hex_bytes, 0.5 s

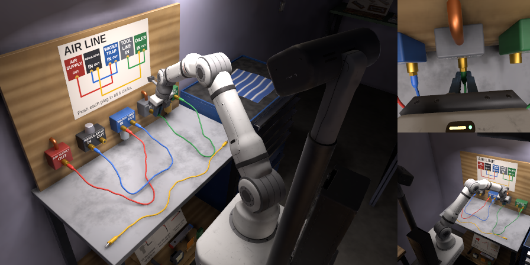R -158 843 1234, -24 95 19, 62 0 79, 13. Base. Camera 975, 3 61 79, 100 -5 0

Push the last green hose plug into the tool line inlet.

7FF8007F97FE7F87FDBB3800800800
